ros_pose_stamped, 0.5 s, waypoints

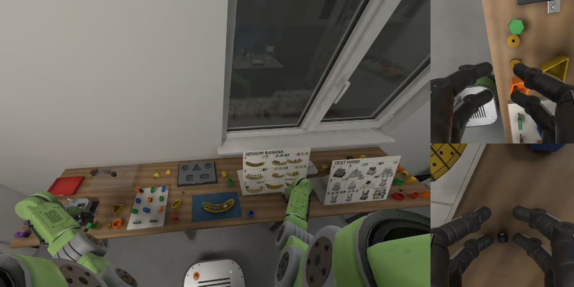R 429 -507 23, 11 -18 -98, -87 -49 0, 23, tips 18 -19 147, 18 19 147, -18 20 147, -18 -19 147. L 362 600 147, 0 0 -100, 99 -16 0, 22, tips 18 19 147, 18 -19 147, -18 -19 147, -18 19 147. Base. Camera 112 -7 917, 68 -7 -73, -10 -100 0
right_pose: {position: {x: 0.4287, y: -0.5067, z: 0.0233}, orientation: {x: 0.859, y: -0.500, z: 0.094, w: 0.053}}
right_gripper: {position: 0.0227}
right_thumb: {thumb_x: 0.0184, thumb_y: -0.0195, thumb_z: 0.1468}
right_index: {index_x: 0.0184, index_y: 0.0192, index_z: 0.1468}
right_middle: {middle_x: -0.0184, middle_y: 0.0197, middle_z: 0.1469}
right_ring: {ring_x: -0.0184, ring_y: -0.0193, ring_z: 0.1468}
left_pose: {position: {x: 0.3619, y: 0.5995, z: 0.1468}, orientation: {x: -0.762, y: -0.648, z: 0.000, w: 0.002}}
left_gripper: {position: 0.0221}
left_thumb: {thumb_x: 0.0185, thumb_y: 0.0193, thumb_z: 0.1468}
left_index: {index_x: 0.0184, index_y: -0.0188, index_z: 0.1469}
left_middle: {middle_x: -0.0184, middle_y: -0.0188, middle_z: 0.1468}
left_ring: {ring_x: -0.0184, ring_y: 0.0186, ring_z: 0.1468}
base: {forward: 0.0000, left: 0.0000, turn_left: 0.000}

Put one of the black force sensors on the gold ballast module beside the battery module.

right_pose: {position: {x: 0.4289, y: -0.5060, z: 0.0198}, orientation: {x: 0.867, y: -0.488, z: 0.089, w: 0.050}}
right_gripper: {position: 0.0224}
right_thumb: {thumb_x: 0.0184, thumb_y: -0.0191, thumb_z: 0.1470}
right_index: {index_x: 0.0184, index_y: 0.0193, index_z: 0.1467}
right_middle: {middle_x: -0.0184, middle_y: 0.0198, middle_z: 0.1468}
right_ring: {ring_x: -0.0184, ring_y: -0.0192, ring_z: 0.1468}
left_pose: {position: {x: 0.3623, y: 0.5994, z: 0.1467}, orientation: {x: -0.762, y: -0.648, z: 0.000, w: 0.002}}
left_thumb: {thumb_x: 0.0185, thumb_y: 0.0197, thumb_z: 0.1467}
left_index: {index_x: 0.0184, index_y: -0.0187, index_z: 0.1469}
left_middle: {middle_x: -0.0184, middle_y: -0.0184, middle_z: 0.1469}
left_ring: {ring_x: -0.0184, ring_y: 0.0184, ring_z: 0.1469}
base: {forward: 0.0000, left: -0.0001, turn_left: 0.000}
